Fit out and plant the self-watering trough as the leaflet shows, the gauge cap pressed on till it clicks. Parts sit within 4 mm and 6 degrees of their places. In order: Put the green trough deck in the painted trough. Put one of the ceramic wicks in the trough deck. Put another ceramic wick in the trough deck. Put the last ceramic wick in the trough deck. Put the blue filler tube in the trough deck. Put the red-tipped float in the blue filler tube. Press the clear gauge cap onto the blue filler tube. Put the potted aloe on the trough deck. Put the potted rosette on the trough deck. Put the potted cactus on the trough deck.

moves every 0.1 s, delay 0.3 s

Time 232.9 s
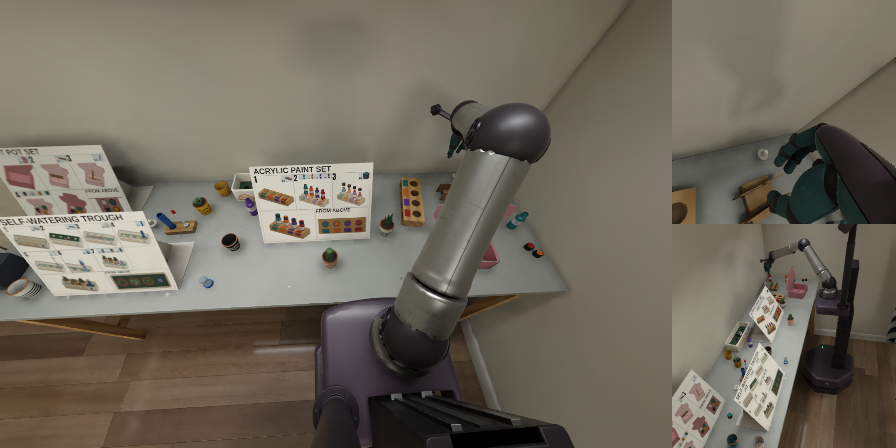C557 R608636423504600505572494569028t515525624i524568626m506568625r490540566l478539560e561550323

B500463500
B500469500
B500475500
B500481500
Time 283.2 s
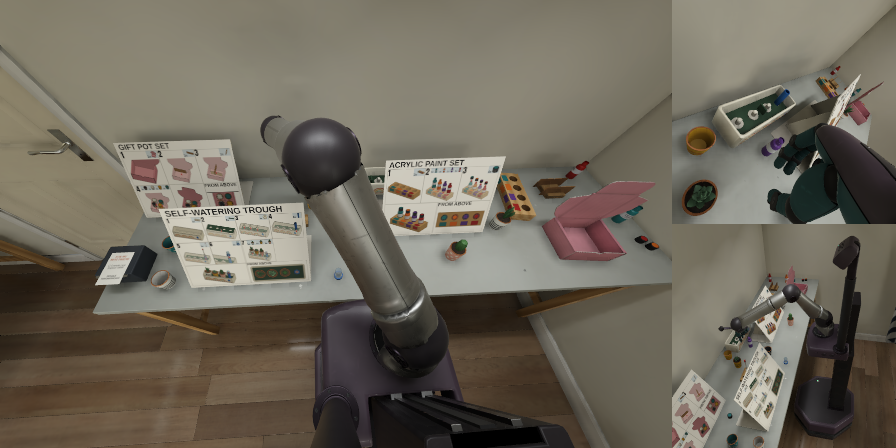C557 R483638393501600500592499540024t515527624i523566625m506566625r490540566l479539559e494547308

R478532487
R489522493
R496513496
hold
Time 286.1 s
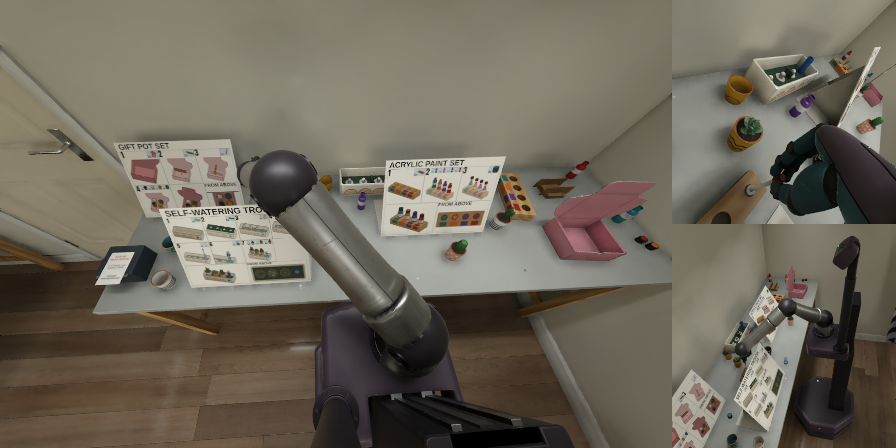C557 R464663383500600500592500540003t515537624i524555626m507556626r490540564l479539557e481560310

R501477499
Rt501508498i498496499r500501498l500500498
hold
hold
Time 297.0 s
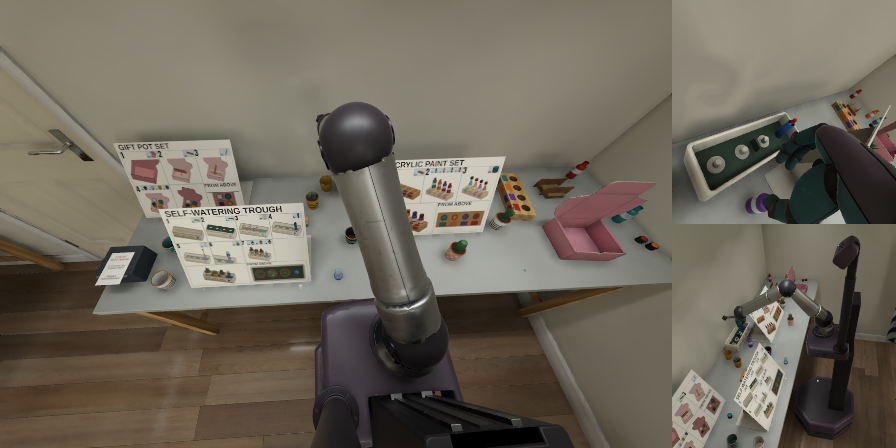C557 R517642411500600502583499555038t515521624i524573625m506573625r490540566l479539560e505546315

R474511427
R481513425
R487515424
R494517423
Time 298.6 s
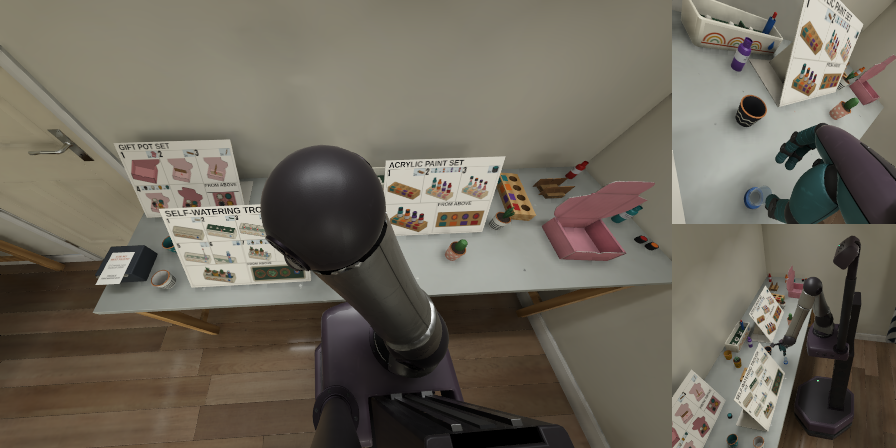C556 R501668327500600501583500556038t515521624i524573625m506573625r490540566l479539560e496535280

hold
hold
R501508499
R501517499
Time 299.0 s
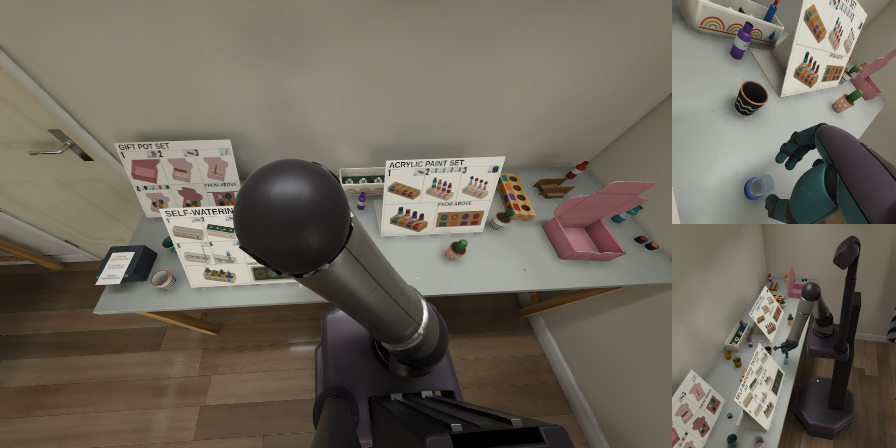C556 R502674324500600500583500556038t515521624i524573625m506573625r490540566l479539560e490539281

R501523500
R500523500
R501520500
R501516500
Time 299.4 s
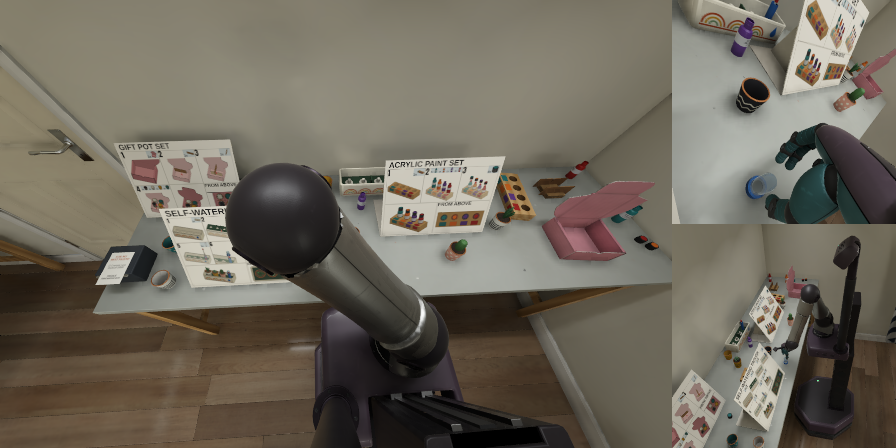C556 R501676324500600500583500556038t515521624i524573625m506573625r490540566l479539560e488540281

R501510500
hold
hold
Rt500504500i500495500m500495500
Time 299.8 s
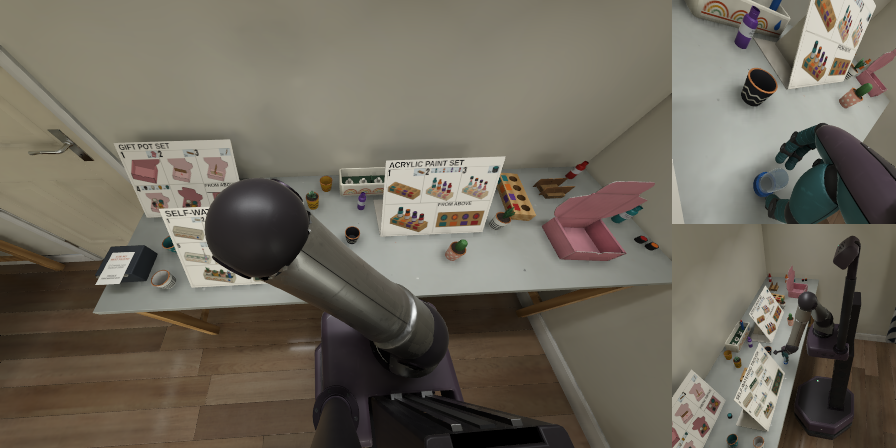C556 R502683324500600500583500556038t515521624i524573625m506573625r490540566l479539560e480546283

hold
Ri500495500m500495500
Rt500503501i500495500m500495500
Ri500495500m500495500
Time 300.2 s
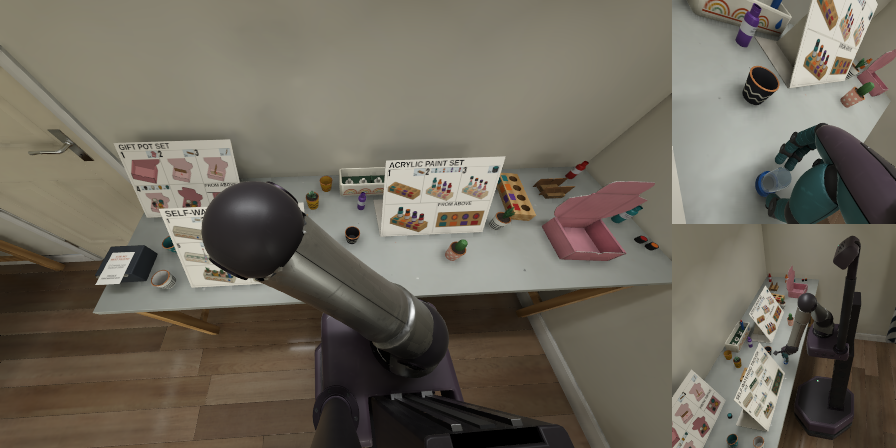C556 R501684324500600500583500556033t515523624i524571625m506571625r490540566l479539560e479548283

Rt500504500i500495500m500495500
Rt500505500i500495500m500495500
Rt500506500i500495500m500495500
Rt500504499i499498499m500498499
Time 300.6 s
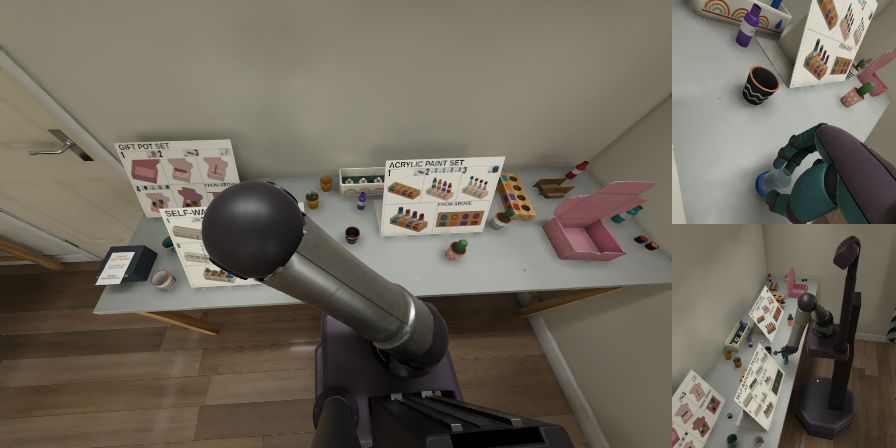C556 R501684324500600500583500556023t515526625i524564625m506564625r490540566l479539560e479548283

R501500499t501512496i498495498m500495497r500500498l500500498
Rt502520493i498491497m499492496r500500497
Rt502522493i498490497m499491496l501500497
R501499499i498488496m499490496r500500497
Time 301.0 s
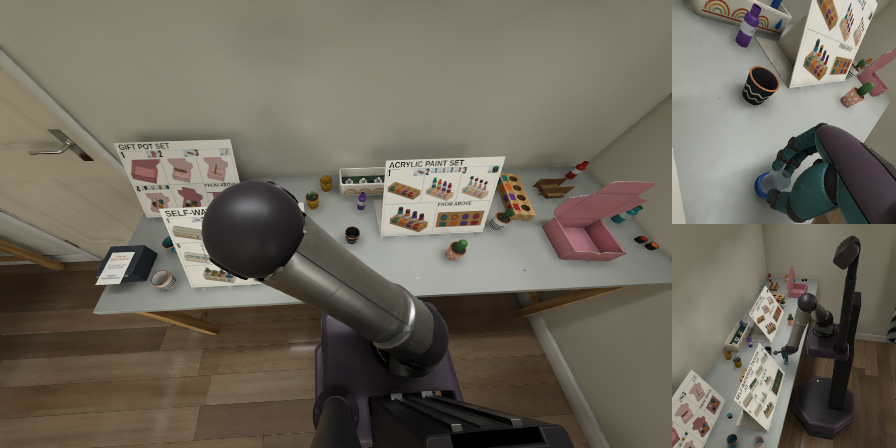C556 R501684324500600500583500556019t515528625i524562626m506562626r490540566l479539560e479547283

R501494500t501520494r500500497l501500498
R501487500m500490496r500500497l500500498
R501480500r500500497l500500498
R501477499
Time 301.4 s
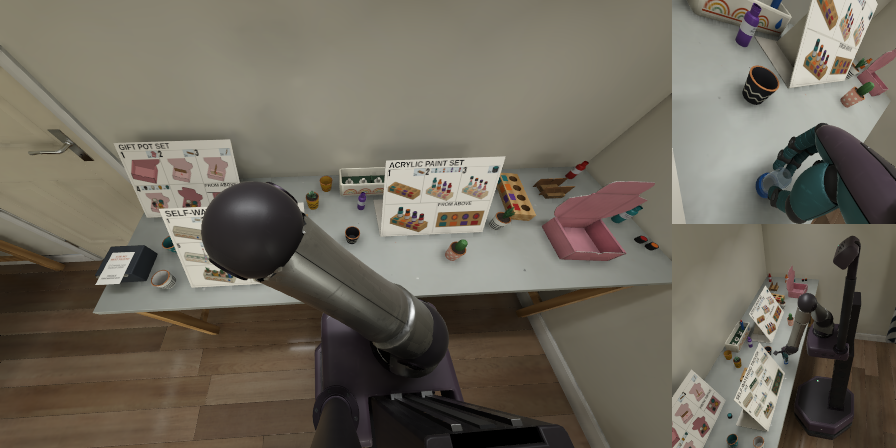C556 R501684324500600500583500556016t516530624i523562625m505561625r490540562l479540556e479548283

R501482499500501500500t500520493r500501497l500501498
R501489499
hold
Rr499501499l500501498
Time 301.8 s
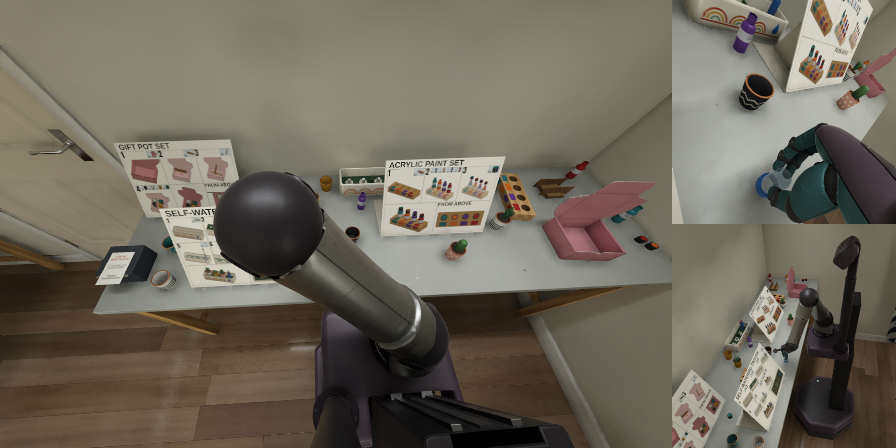C556 R501678324500600500583500556016t516530624i523562625m506561625r491540559l479540554e484543282

hold
hold
R500484502r500501499
R499468507
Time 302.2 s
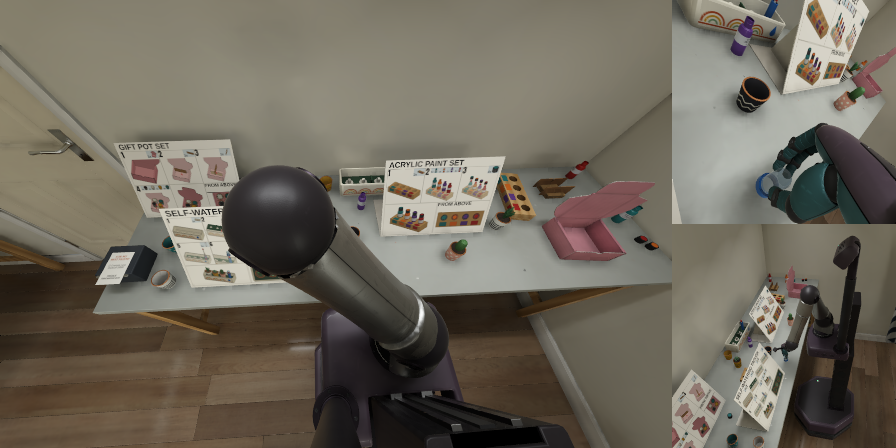C556 R501676324500600500583500555016t515530624i523562625m506561625r490541557l479541551e487541281

R496453519
R494446531500499500500
R491447544
R489450554500498500500
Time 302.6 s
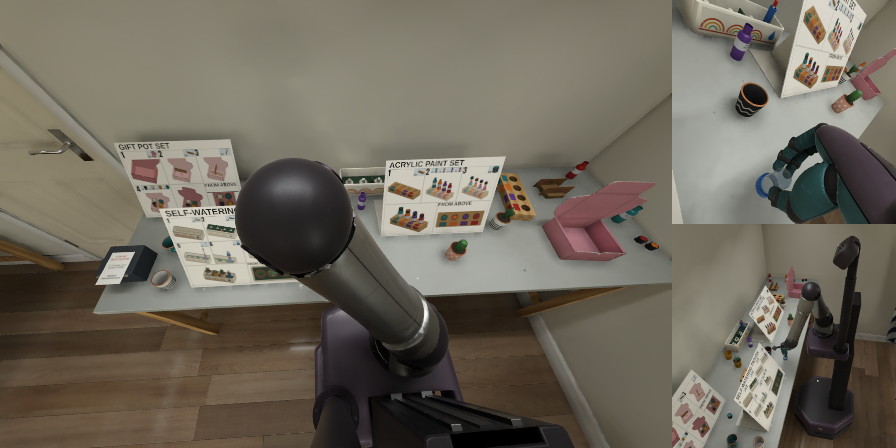C556 R501671325500600500583500555016t515530624i523562625m506561625r490542556l478541551e491538281

R490457562
R491463567
R495468570501499500500
R498472571
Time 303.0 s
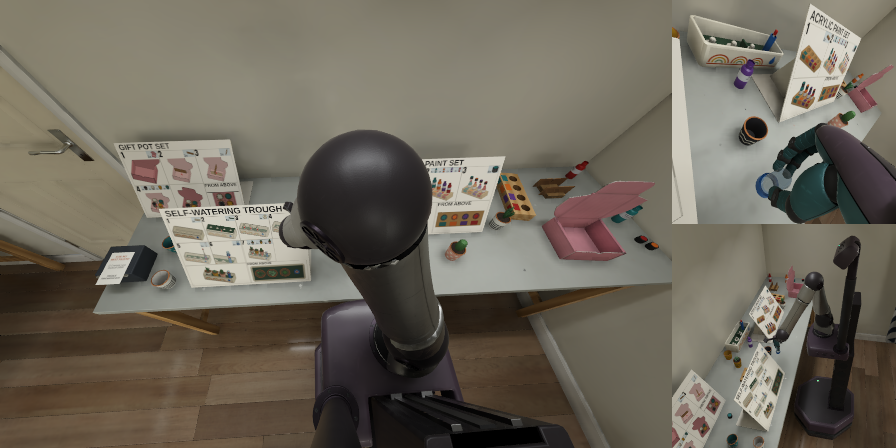C556 R498655339500600499583500556016t515530624i523562625m506561625r490542556l478541551e505531280

R503476573502499499500
R507479573501498500500
R513483574
R519485573501498500500
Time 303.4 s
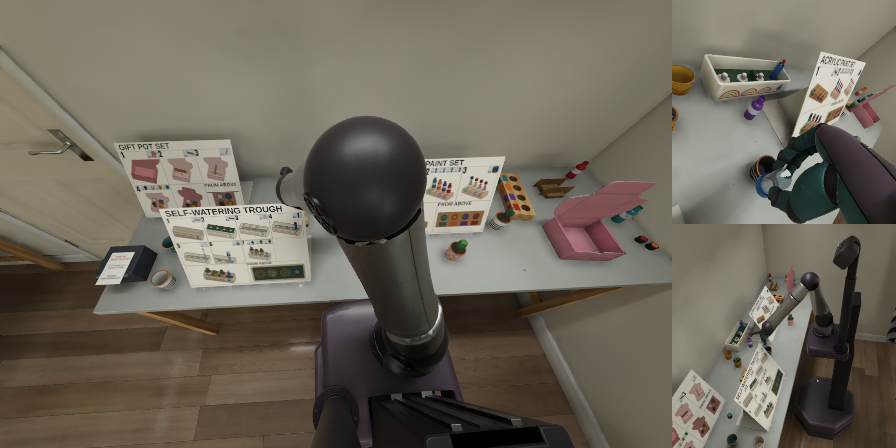C557 R496646358500600499582500557016t515530624i523562625m506561625r490542556l478541551e505532285

R526488571
R532490569
R539493565502499500500t499520493r500501500e509517541
R545495562
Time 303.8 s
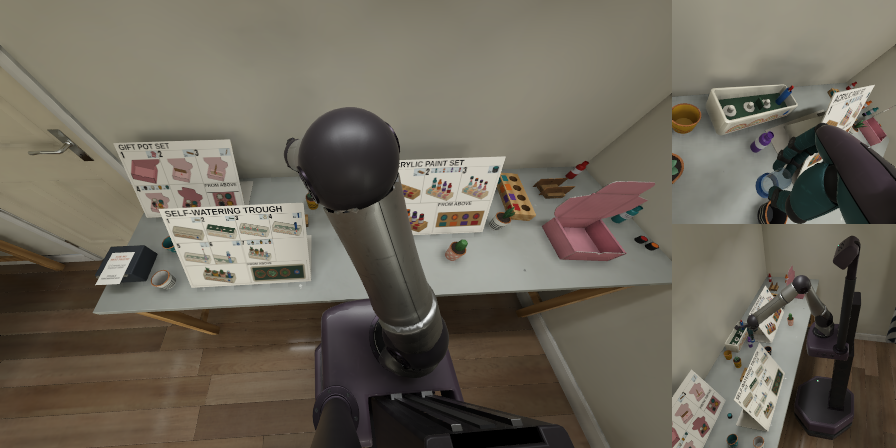C557 R499640384501600500581500559016t515530624i523562625m506561625r490542556l478541551e503536295

R551497557501498500500
R556499553
R560501548501498500500
R564503544
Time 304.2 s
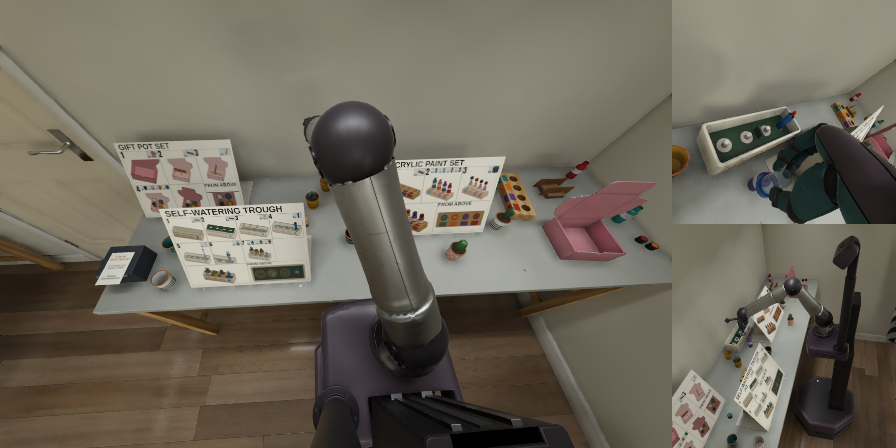C557 R509638402501600500580499559016t514530624i523561625m506561625r490543556l478541551e504542308

R567505539502499500500
R569507535
R571510531501498500500
R570513527
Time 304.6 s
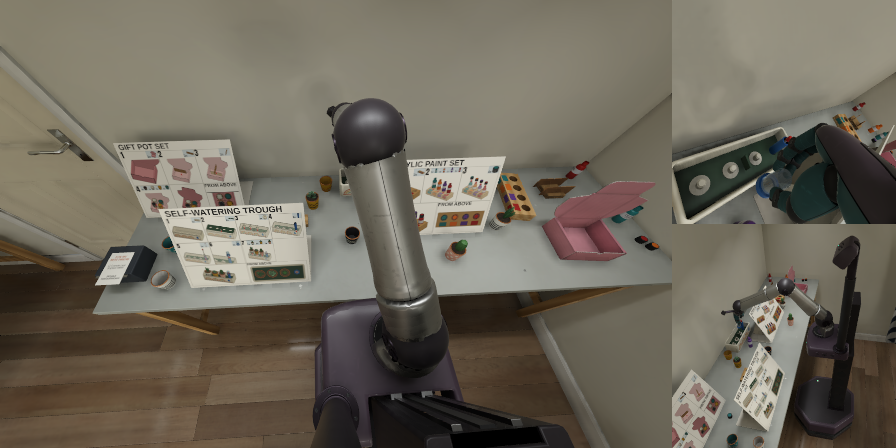C557 R529639420501600501579499561016t514530624i523561625m506561625r490543556l478541551e511547319

R566516522501498500500
R557519517t502520493i499489496
R540522511
R523522505
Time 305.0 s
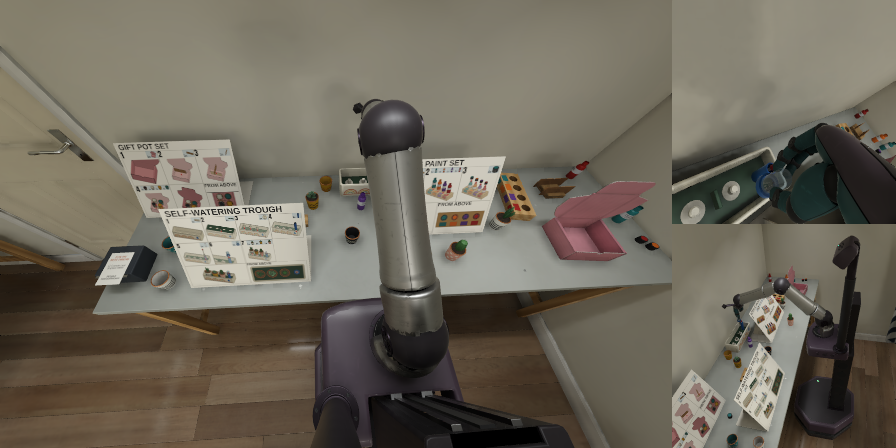C557 R547641429501600501578499562016t514530624i523561625m506561625r490543556l478541551e520552328

R510516502
hold
R501503499
hold
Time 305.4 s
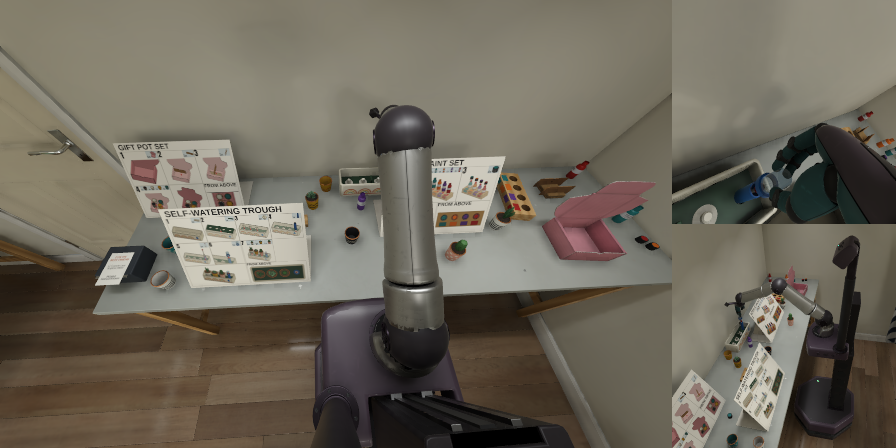C557 R562648433501600502578498563016t514530624i524561625m506561625r490543556l478541551e527558334

hold
hold
hold
R501501499500500499500
R500502499500500498500
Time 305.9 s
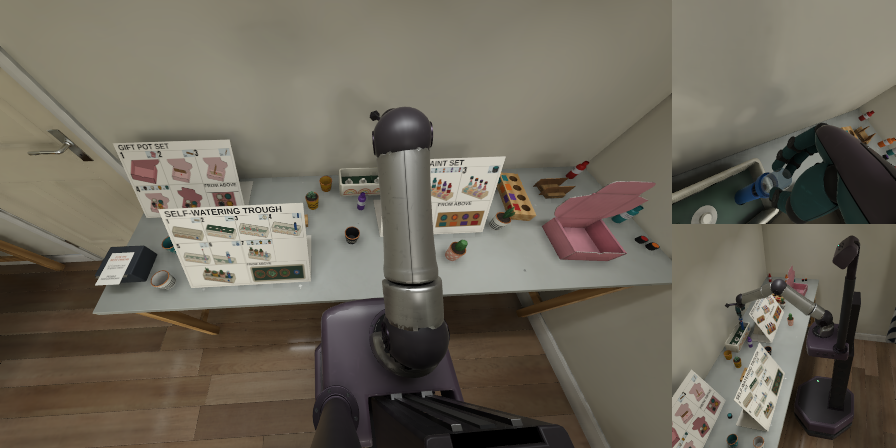C557 R563650434501600502578498563016t514530624i524561625m506561625r490543556l478541551e527559335

R500504499
R500506499t503520494
R501507498500500499500
R501508498
R501507499
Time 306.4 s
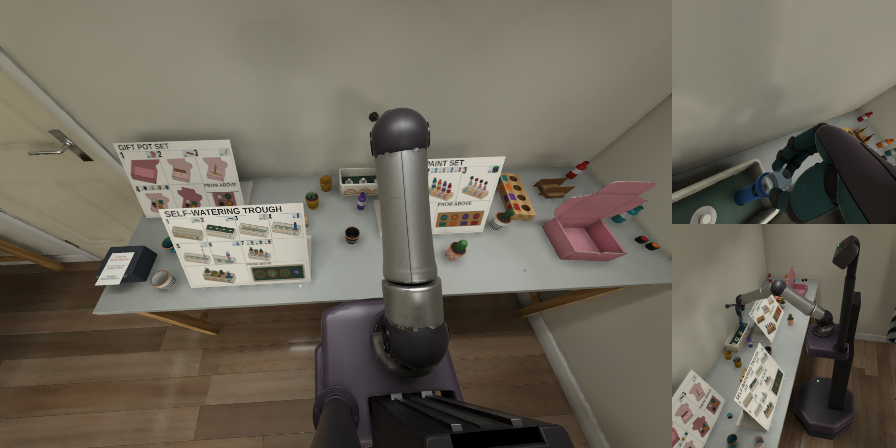C557 R563651434503600502578497563016t514530624i524561625m506561625r490543556l478541551e526559335

R500507499
R501507500
R500507499
R501507499
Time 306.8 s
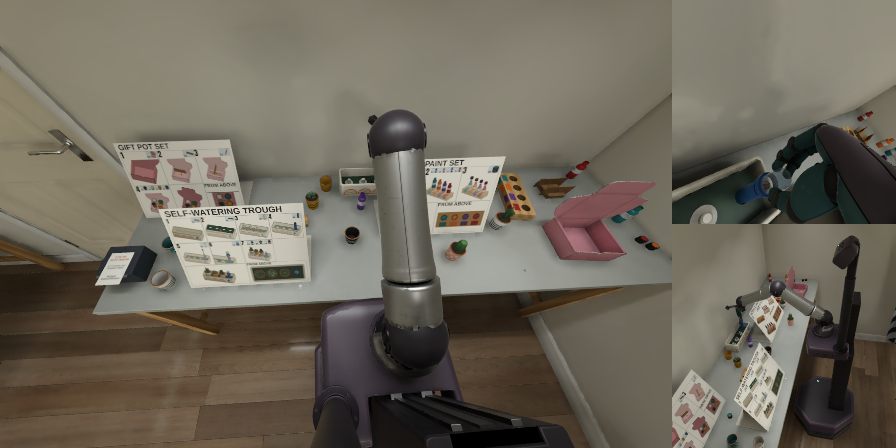C557 R563654433503600502578496563017t515529624i524561625m506561625r490543556l478541551e526560336

R500507499
R501507499
R500508499
R501507499
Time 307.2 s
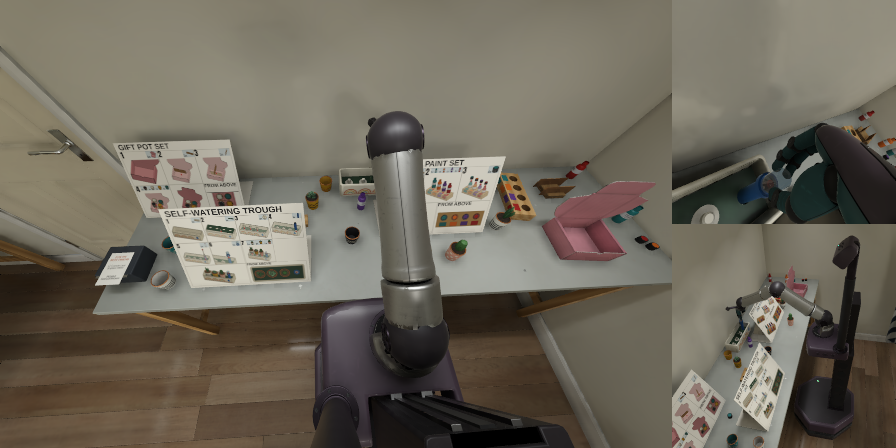C557 R563656434503600502578496563017t515529624i524561625m506561625r490543556l478541551e525562337

hold
hold
Rt503521493
hold
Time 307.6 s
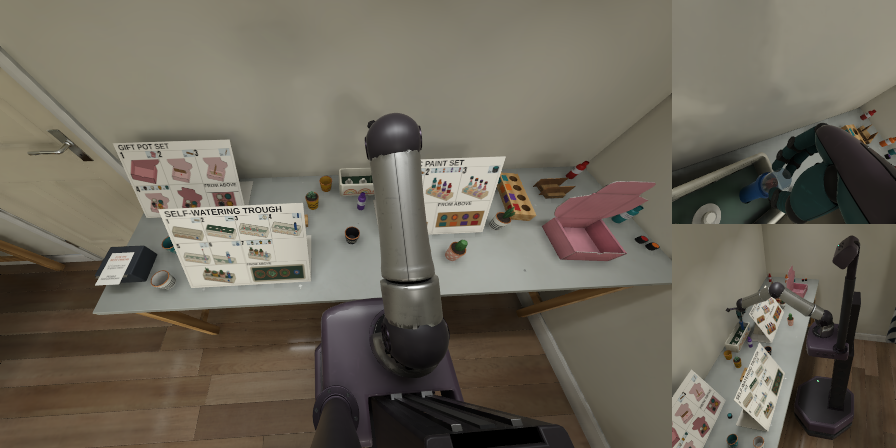C557 R563659433503600502578496563017t515529624i524561625m506561625r490543556l478541551e525563338

hold
R500502499
R500505499
R500507499
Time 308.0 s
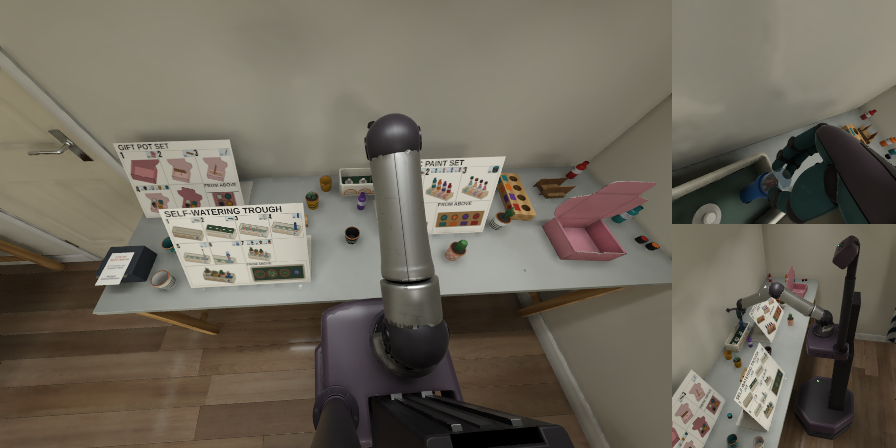C557 R563659434503600502578496563016t515529624i524561625m506561625r490543556l478541551e525563338

R500508499
R500509499
R500510498499500501500
hold
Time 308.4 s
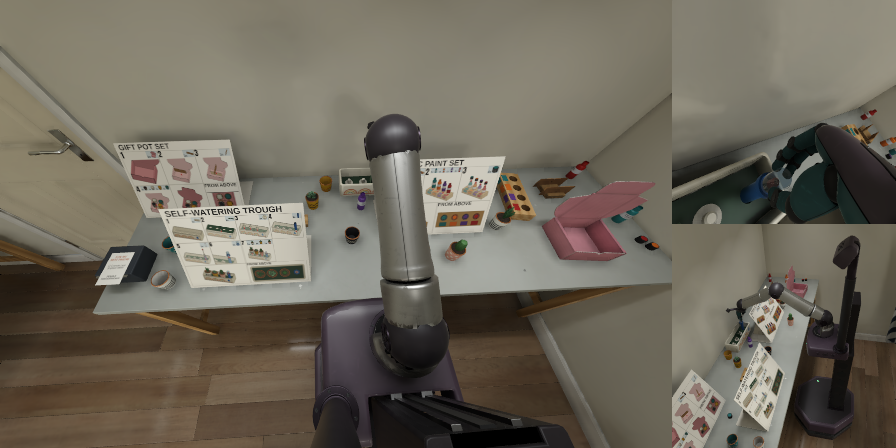C557 R563660434503600502578496563016t515530624i524561625m506561625r490543556l478541551e525564339

hold
R501505498
R501502498
R500500498
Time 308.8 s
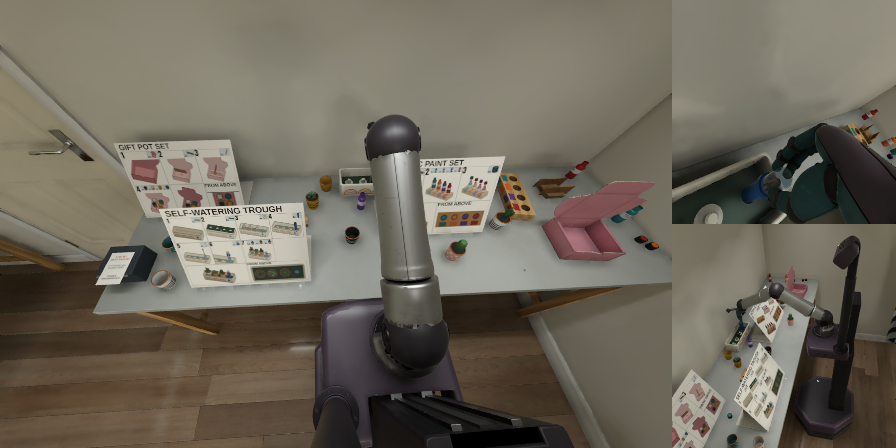C556 R563660434503600502578496563016t515530624i524561625m506561625r490543556l478541551e525564339

R500499498
hold
hold
hold
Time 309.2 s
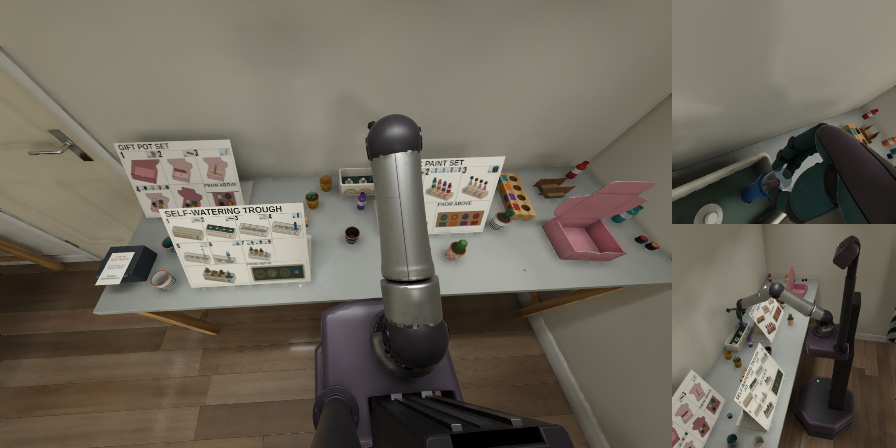C557 R563660434503600502578497563016t515530624i524561625m506561625r490543556l478541551e525564339

Rt501511497i499494498m500495498
Rt499500500i500499500m500499500
Rt500498500i500502500m500502500
Rt500497500i500504500m500504500
Rt500493500i500510500m500510500r500499502l500499501
Ri499509500r500498504l500498505
Rt500497500i499505500r500499503
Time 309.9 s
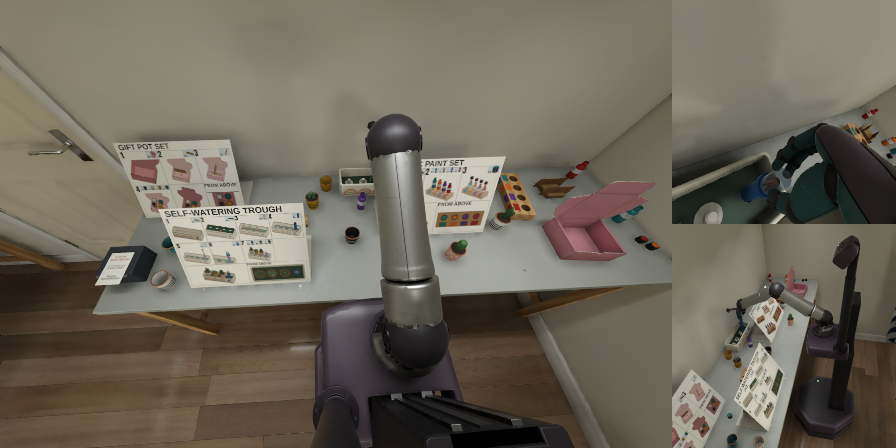C557 R563660434503600501578497563019t515528624i525561625m506561625r490543556l478542551e525564338

Rr500499506
Rt500501500l500500502
Rr500499505
Rr500500502l501500502
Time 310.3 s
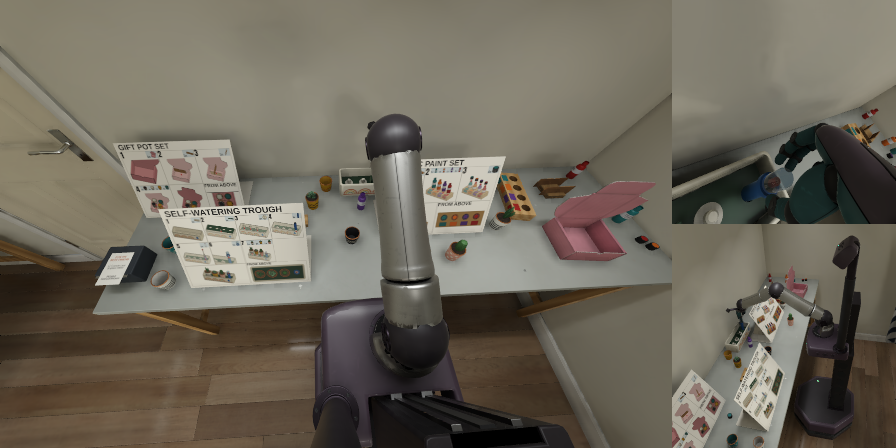C557 R563660434503600501578497563035t515521624i524571625m506571625r490541559l478540554e525564338

Rr500500502
Rl500500502
Rl500500502
hold
R501491499e504496498
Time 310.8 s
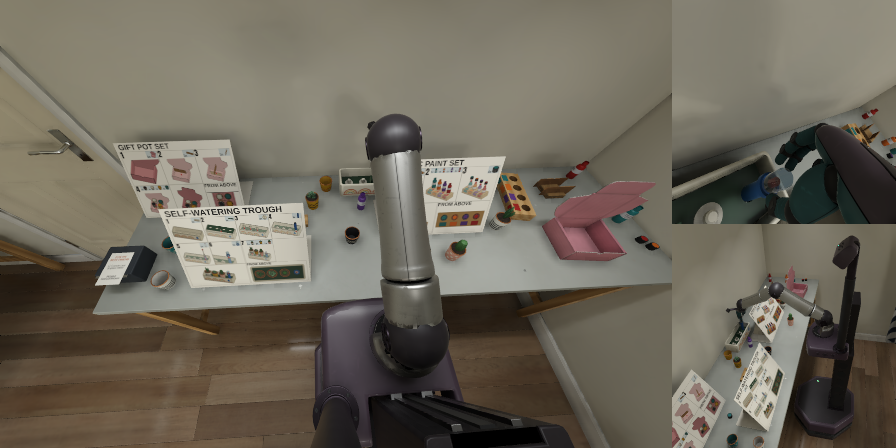C557 R563660434503600501578497563035t515522624i524571625m506572625r490540566l478539559e525564338

R501477499e506489493
R504459497t500488500i500512500m500512500e509480487
R509443494t500482500i500518500m500518500e512473480
R517437489500499500500
R529436483
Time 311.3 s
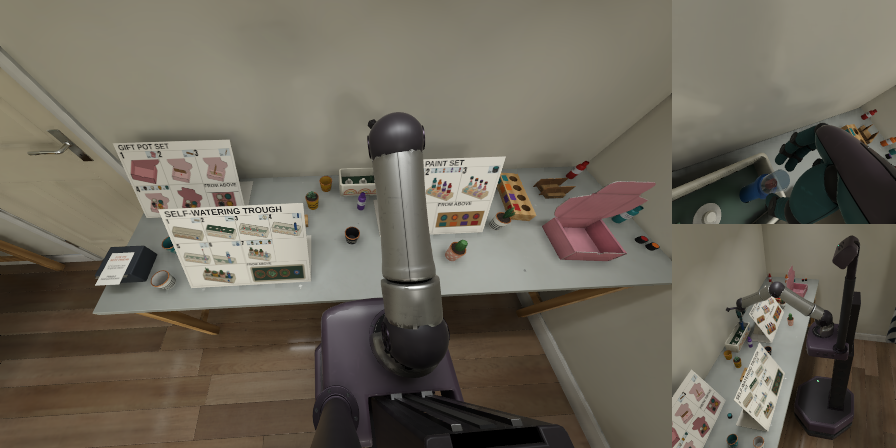C557 R563657433503600501578497563036t515522624i524572625m506572625r490540566l479539560e526562338

R540442477
R548448472500498501500
R554455469
R558460467
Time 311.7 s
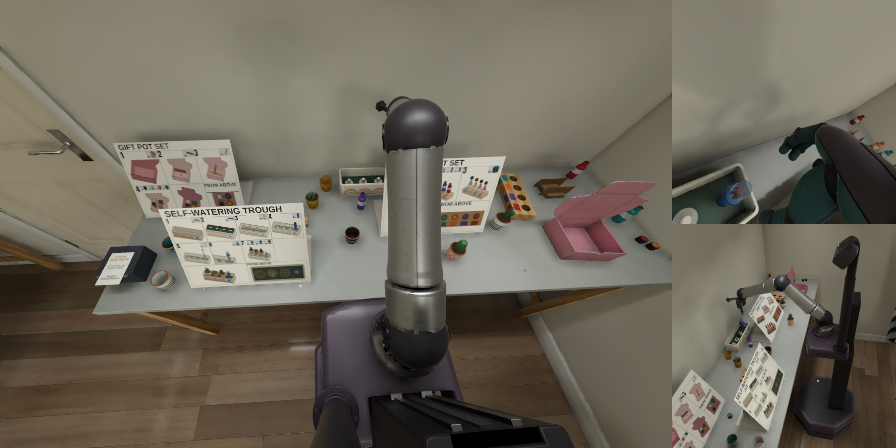C557 R568638431503600502577497563070t515505624i524589625m506589625r490540566l479539560e530553331

R560466465499499500500
R562471464499499500500
R564476463
R565479463500498501500
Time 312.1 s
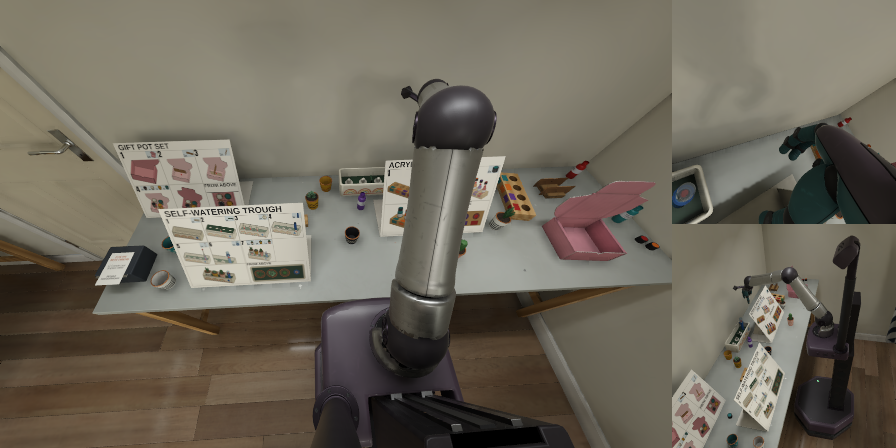C557 R584624422502600502576497564070t515504624i524589625m506590625r490540566l479539560e538544321

R566484462
R567488462
R567494462500499500500
R567498462500499500500
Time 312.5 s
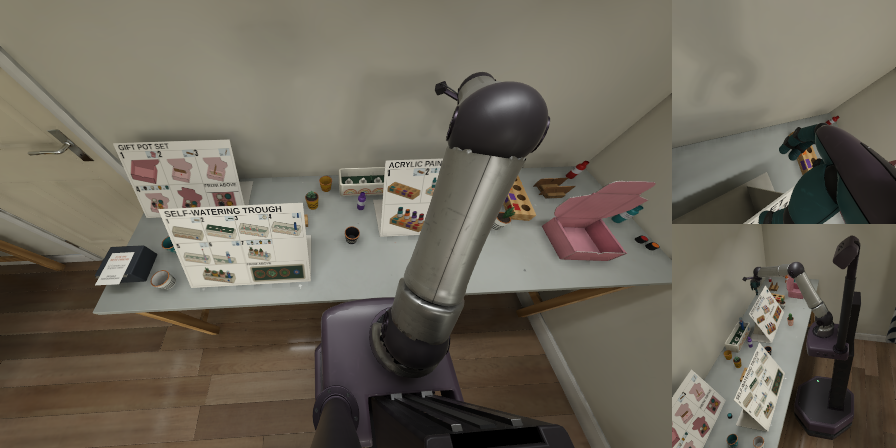C557 R602617412502600501576498565070t515504624i524589625m506590625r490540566l479539560e547539314

R567504462500499500500
R566511462500499500500
R564518463500499500500
R562526464500499500500
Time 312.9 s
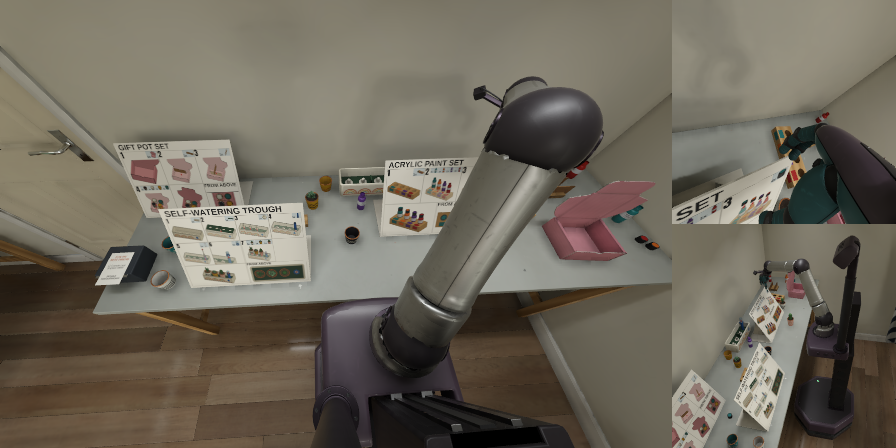C557 R625614399501600501575499567070t515504624i524589625m506590625r490540566l479539560e557538308

R558534466500498501500
R553543469
R546552473
R538559478500499500500e541526497
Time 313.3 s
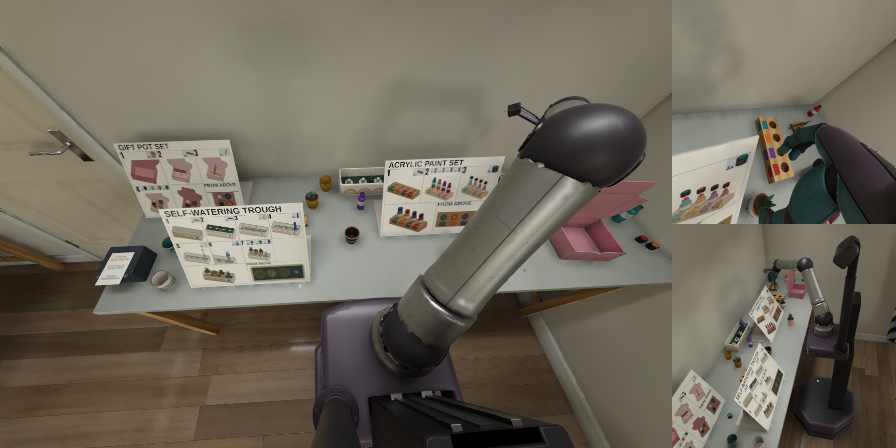C557 R645620388501600500574499568070t515504624i524589625m506590625r490540566l479539560e568541305

R528563483e537528500
R519562487e531527503
R511555491
R505544495
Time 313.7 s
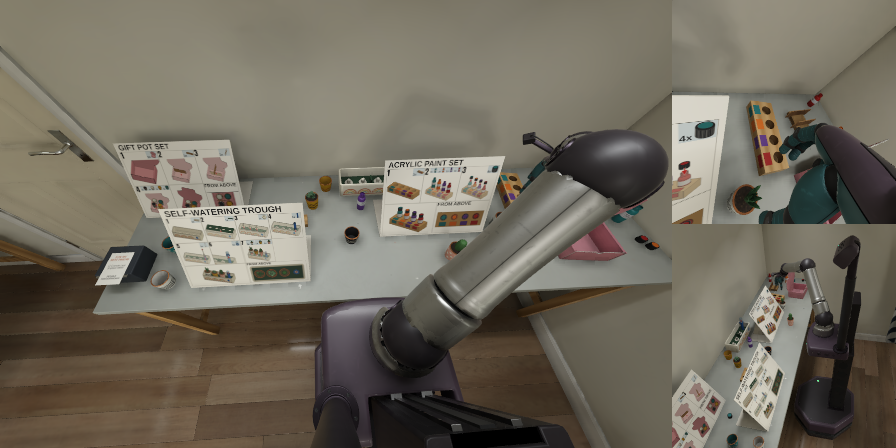C557 R659637380500600500573500569070t515504624i524589625m506590625r490540566l479539560e581548304

R502530497
R500517498
hold
hold
